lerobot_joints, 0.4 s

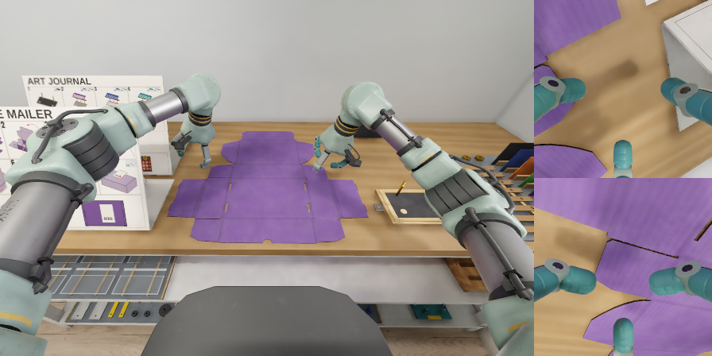R joints 73 27 -54 76 108 -119 -1, 640 -179 41, 20 17 -96, 14 97 20, 47, tips 0 -32 133, 27 15 132, -27 16 133. L joints 91 20 -88 61 110 -120 0, 668 229 58, 17 32 -93, -19 94 29, 70, tips 0 43 146, 37 -21 146, -37 -21 146. Torso joints 232. Base. Head 0 43. Camera 110 0 473, 73 0 -68, 0 -100 0
{"right_j1.pos": 73.4, "right_j2.pos": 27.4, "right_j3.pos": -54.2, "right_j4.pos": 75.9, "right_j5.pos": 107.8, "right_j6.pos": -119.1, "right_j7.pos": -0.9, "right_grip.pos": 33, "right_thumb_x.pos": 0.0, "right_thumb_y.pos": -31.7, "right_thumb_z.pos": 133.0, "right_index_x.pos": 26.7, "right_index_y.pos": 15.3, "right_index_z.pos": 132.1, "right_middle_x.pos": -27.0, "right_middle_y.pos": 16.1, "right_middle_z.pos": 133.0, "left_j1.pos": 91.5, "left_j2.pos": 20.1, "left_j3.pos": -87.7, "left_j4.pos": 61.4, "left_j5.pos": 109.8, "left_j6.pos": -120.4, "left_j7.pos": 0.1, "left_grip.pos": 49, "left_thumb_x.pos": 0.0, "left_thumb_y.pos": 43.3, "left_thumb_z.pos": 145.8, "left_index_x.pos": 36.8, "left_index_y.pos": -21.4, "left_index_z.pos": 145.6, "left_middle_x.pos": -36.8, "left_middle_y.pos": -21.4, "left_middle_z.pos": 145.6, "t1.pos": 232.0, "forward.pos": 0.0, "left.pos": 0.0, "turn_left.pos": 0.0, "pan.pos": -0.1, "tilt.pos": 42.6}

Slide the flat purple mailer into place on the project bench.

{"right_j1.pos": 68.7, "right_j2.pos": 27.8, "right_j3.pos": -53.9, "right_j4.pos": 77.9, "right_j5.pos": 103.1, "right_j6.pos": -115.1, "right_j7.pos": -2.8, "right_grip.pos": 33, "right_thumb_x.pos": 0.0, "right_thumb_y.pos": -31.8, "right_thumb_z.pos": 133.4, "right_index_x.pos": 26.9, "right_index_y.pos": 15.3, "right_index_z.pos": 132.4, "right_middle_x.pos": -26.8, "right_middle_y.pos": 15.5, "right_middle_z.pos": 132.6, "left_j1.pos": 88.1, "left_j2.pos": 21.0, "left_j3.pos": -88.0, "left_j4.pos": 64.0, "left_j5.pos": 106.3, "left_j6.pos": -117.3, "left_j7.pos": 0.8, "left_grip.pos": 49, "left_thumb_x.pos": 0.0, "left_thumb_y.pos": 43.3, "left_thumb_z.pos": 145.8, "left_index_x.pos": 36.9, "left_index_y.pos": -21.6, "left_index_z.pos": 145.8, "left_middle_x.pos": -36.9, "left_middle_y.pos": -21.6, "left_middle_z.pos": 145.8, "t1.pos": 232.1, "forward.pos": 0.0, "left.pos": 0.0, "turn_left.pos": 0.0, "pan.pos": -0.1, "tilt.pos": 42.6}
